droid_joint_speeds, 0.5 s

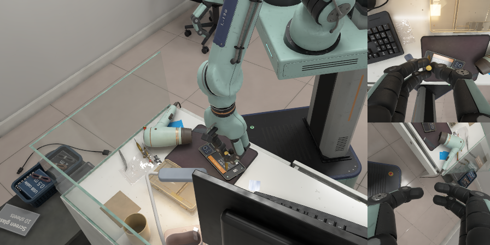R joints -72 31 -30 140 16 2 21, 378 79 225, 30 29 -91, 94 3 33, 20, tips 0 -22 158, 15 20 160, -15 20 160. L joints 14 25 -30 119 -16 33 97, 392 508 114, -4 -3 -100, 75 -66 -2, 0, tips 0 12 177, 15 -7 173, -15 -4 174. Torso joints 535. Camera 476 1134 886, 3 -71 -71, -99 7 -11

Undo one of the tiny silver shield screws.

[0.00, 0.00, 0.00, 0.00, 0.00, 0.00, 0.00, 0.87, 0.000, 0.000, 0.000, 0.000, 0.000, 0.000, 0.000, 0.000, 0.000, 0.31, -0.07, 0.41, 0.05, -0.61, -0.03, -1.52, 1.00, 0.000, 0.000, 0.000, 0.000, 0.000, 0.000, 0.000, 0.000, 0.000, 0.000]
